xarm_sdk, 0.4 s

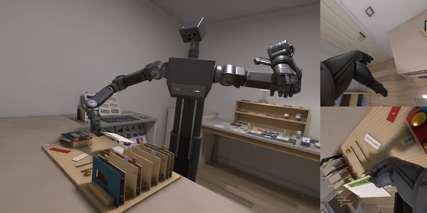R 356 -393 133, 27 95 -12, 22 -19 -96, 0, tips 13 36 103, 20 44 105, 5 45 104, -8 35 48, -18 35 43. L 396 360 419, 0 0 -100, -100 0 0, 81, tips 13 10 103, 18 -89 104, 3 -90 105, -11 -90 102, -24 -88 86. Base. Camera 1102 124 400, -96 -27 -12, -28 95 10
right.set_servo_cartesian([355.8, -393.3, 133.1, -97.4, -14.8, -14.1])
right.set_gripper_position(0)
right.move_thumb(12.6, 35.7, 103.3)
right.move_index(19.6, 44.3, 105.0)
right.move_middle(4.9, 45.0, 104.0)
right.move_ring(-8.2, 35.0, 47.5)
right.move_little(-18.2, 34.7, 43.4)
left.set_servo_cartesian([395.6, 359.8, 419.2, 179.9, 0.0, -90.0])
left.set_gripper_position(850)
left.move_thumb(12.6, 10.4, 103.3)
left.move_index(17.7, -89.1, 104.2)
left.move_middle(3.4, -89.6, 105.2)
left.move_ring(-10.5, -90.1, 102.1)
left.move_little(-23.6, -87.9, 85.7)
base.move(0.0, 0.0, 0.0)

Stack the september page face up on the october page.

right.set_servo_cartesian([329.1, -389.5, 102.3, -97.0, 1.7, -15.0])
right.move_thumb(19.7, 73.5, 74.7)
right.move_index(14.4, 23.4, 92.6)
right.move_middle(3.6, 25.7, 90.9)
right.move_ring(-8.3, 34.6, 48.1)
right.move_little(-17.7, 34.2, 43.7)
left.set_servo_cartesian([395.4, 360.0, 419.2, 179.9, -0.1, -90.0])
base.move(0.0, 0.1, 0.0)
